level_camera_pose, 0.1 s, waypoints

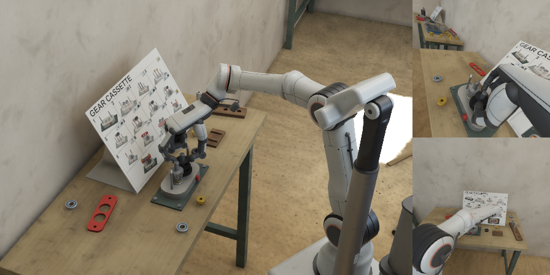R -81 1166 1363, -7 95 -31, -95 -17 -28, 21, tips 25 38 155, 24 96 157, 9 64 90, -14 61 80, -31 59 73. Base. Camera 1246, 0 62 79, 100 1 0
R480792591493595469405483472021t500500500i500500500m500500500r500500500l500500500 B500500500

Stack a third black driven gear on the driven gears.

R480794591492595469405483472006t501518493i503483493m500500501l500500501
